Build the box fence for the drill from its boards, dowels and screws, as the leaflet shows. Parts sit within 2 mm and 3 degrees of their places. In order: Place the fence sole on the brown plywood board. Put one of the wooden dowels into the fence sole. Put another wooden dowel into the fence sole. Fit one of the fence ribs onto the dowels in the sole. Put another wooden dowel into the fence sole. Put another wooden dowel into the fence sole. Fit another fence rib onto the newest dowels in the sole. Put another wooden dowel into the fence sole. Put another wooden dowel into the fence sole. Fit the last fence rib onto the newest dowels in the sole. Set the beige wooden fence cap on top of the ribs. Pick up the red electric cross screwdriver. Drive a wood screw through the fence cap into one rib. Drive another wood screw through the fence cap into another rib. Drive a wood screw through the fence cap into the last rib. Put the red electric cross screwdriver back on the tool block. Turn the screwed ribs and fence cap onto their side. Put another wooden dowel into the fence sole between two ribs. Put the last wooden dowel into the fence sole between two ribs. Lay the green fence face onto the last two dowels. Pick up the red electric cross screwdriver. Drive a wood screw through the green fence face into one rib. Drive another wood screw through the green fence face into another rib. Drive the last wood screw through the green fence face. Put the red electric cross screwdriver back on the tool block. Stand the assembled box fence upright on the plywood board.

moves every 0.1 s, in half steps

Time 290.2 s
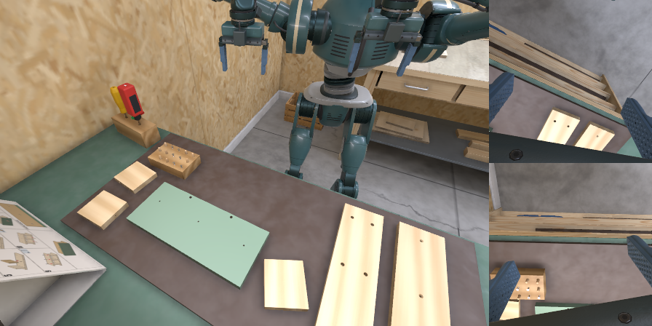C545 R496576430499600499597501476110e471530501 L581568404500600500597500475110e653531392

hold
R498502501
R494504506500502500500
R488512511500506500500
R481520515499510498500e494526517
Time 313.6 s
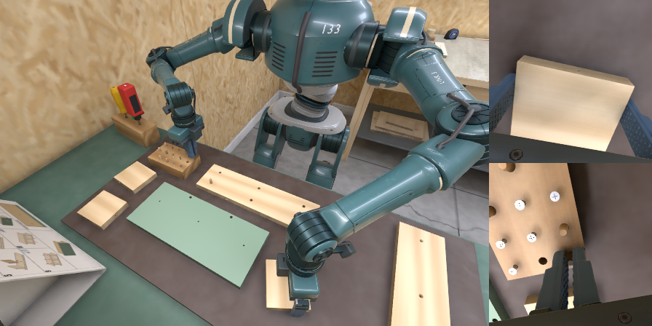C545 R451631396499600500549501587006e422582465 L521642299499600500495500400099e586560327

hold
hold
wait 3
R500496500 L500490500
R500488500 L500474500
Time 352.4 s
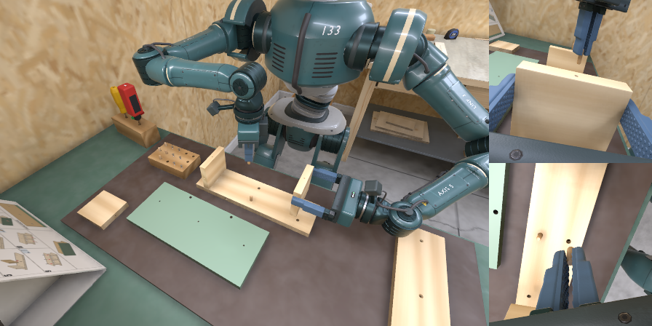C545 R498608367500600500503500600006e436562408 L529610346412501548548500588099e642592355

R549564484499490499500e530524471
R527574491e520530486
R511574495500498500500
R503558500
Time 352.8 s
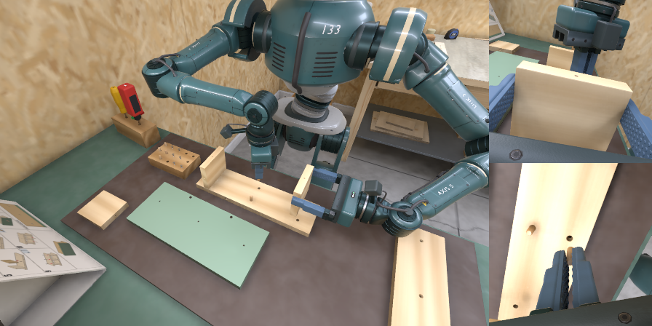C545 R505625364500600501499499600006e441568404 L529610346412501548548500588099e641592355

R500536500
R500516500
R500506500
hold
hold
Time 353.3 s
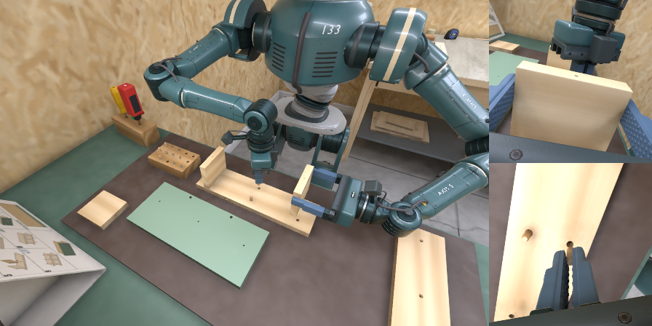C545 R505628364500600500499500600006e442571404 L529610346412501548548500588099e641592355

hold
hold
R500498500
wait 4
R500504500
R501508499
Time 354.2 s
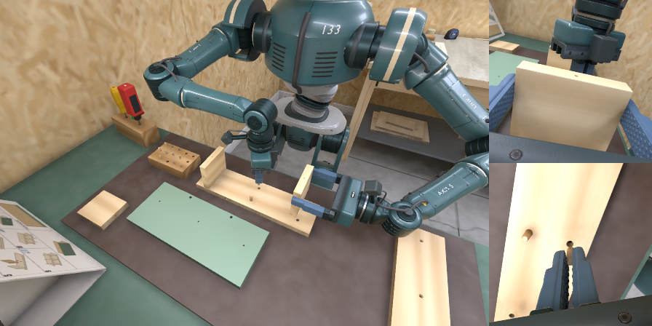C545 R505628364500600500499500600006e442571404 L529610346412501548548500588099e641592355

R501510499
R500510500
R500512500
R500514500499502499500
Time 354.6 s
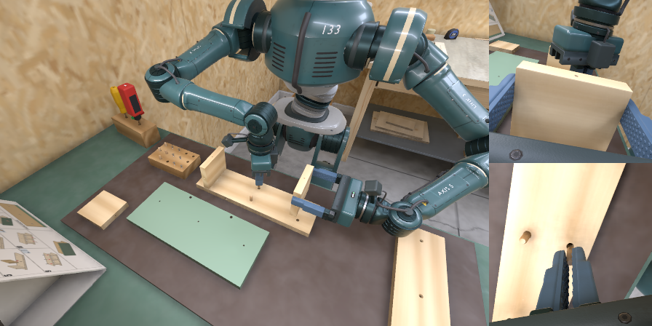C545 R505631364500600500499500600006e442572404 L529610346412501548548500588099e641592355

R500514500
R500516500
R500518500
R500522500499502501500
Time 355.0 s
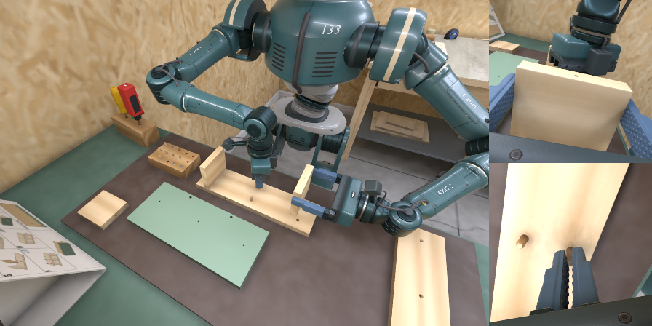C545 R505633364500600500499500600006e442574405 L529610346412501548548500588099e641592355

R500528500
R500528500
R500528500503502500500
hold
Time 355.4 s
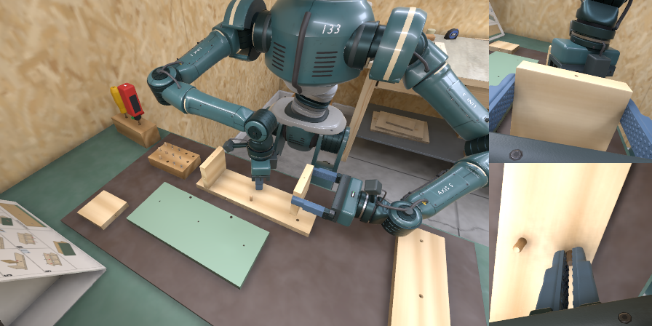C545 R505635364500600499500501600006e443575405 L529610346412501548548500588099e641592355

hold
hold
hold
R500512500500500500514
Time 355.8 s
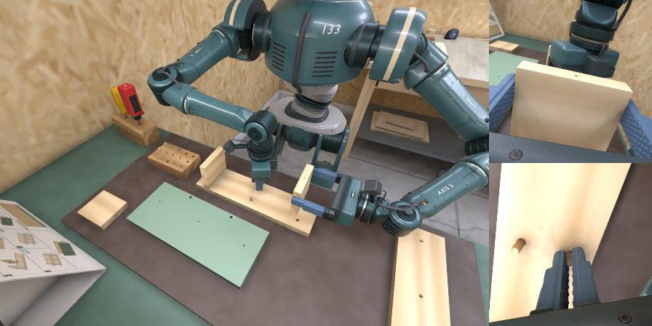C545 R505636364500600500501500600006e443575405 L529610346412501548548500588099e641592355

R497504500
R499494499
R500492500
hold
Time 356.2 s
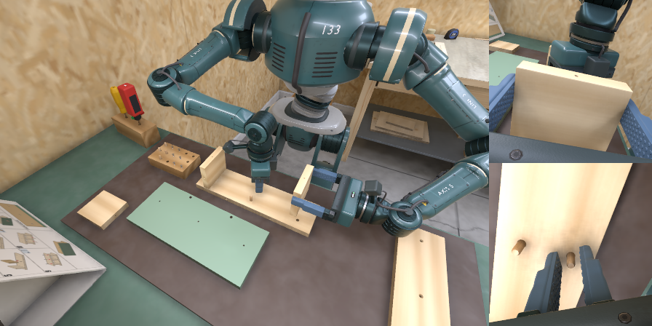C545 R505636364500600500501500600020e443575405 L529610346412501548548500588099e642592355

R500494500 L499500501
R500478500500498500500 L487502507
R499456501 L470506518
R493432501500498500500 L444512531
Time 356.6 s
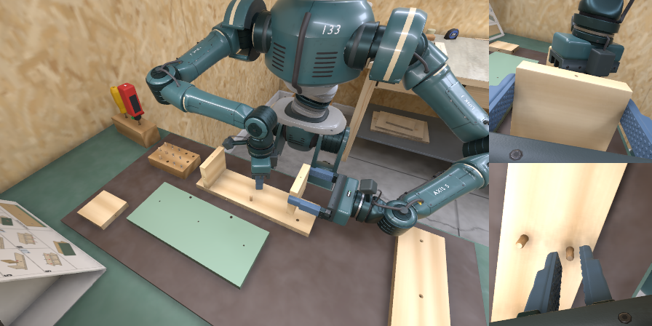C545 R505631364500600500500500600020e442573405 L526611348412500548548500588099e640594354

R484418504 L424516542
R472412502 L417516546e445534486
R460416502 L420512543
R453430500500502500500 L433506536
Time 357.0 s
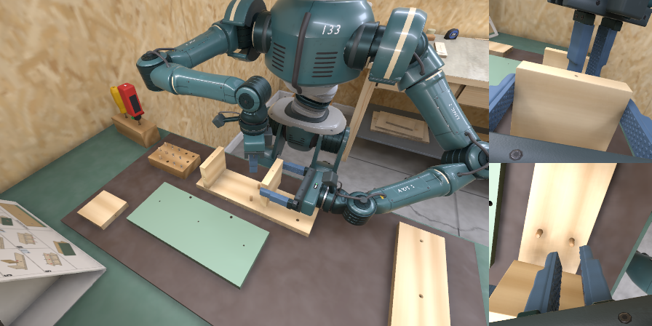C545 R499613365500600499500501600020e438564407 L509614357413500548548500587099e629601352

R453446500 L447504528
R463464499501502499500 L466502519
R476480498 L480500511
R487492498501502501500 L491500505
